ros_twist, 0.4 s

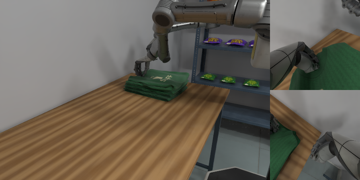R 754 -250 148, -34 0 -94, 94 0 -34, 4, tips 17 40 134, 24 61 135, 6 61 135, -11 61 131. L 746 -47 78, 9 0 -100, -100 0 -9, 3, tips 17 -41 135, 25 -60 135, 6 -59 135, -11 -60 132. Base. Camera 104 1099 475, 48 -80 -36, -86 -52 0

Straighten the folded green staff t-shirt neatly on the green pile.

right_twist: {linear: {x: 0.000, y: 0.000, z: 0.000}, angular: {x: 0.00, y: 0.00, z: 0.00}}
right_gripper: {position: 0.004}
right_thumb: {thumb_x: 0.000, thumb_y: 0.000, thumb_z: 0.000}
right_index: {index_x: 0.000, index_y: 0.000, index_z: 0.000}
right_middle: {middle_x: 0.000, middle_y: 0.000, middle_z: 0.000}
right_ring: {ring_x: 0.000, ring_y: 0.000, ring_z: 0.000}
left_twist: {linear: {x: 0.017, y: -0.001, z: -0.001}, angular: {x: 0.00, y: 0.00, z: 0.00}}
left_gripper: {position: 0.002}
left_thumb: {thumb_x: 0.000, thumb_y: -0.003, thumb_z: -0.002}
left_index: {index_x: 0.000, index_y: 0.000, index_z: 0.000}
left_middle: {middle_x: 0.000, middle_y: 0.000, middle_z: 0.000}
left_ring: {ring_x: 0.000, ring_y: 0.000, ring_z: 0.000}
cmd_vel: {linear: {x: 0.000, y: 0.000}, angular: {z: 0.000}}
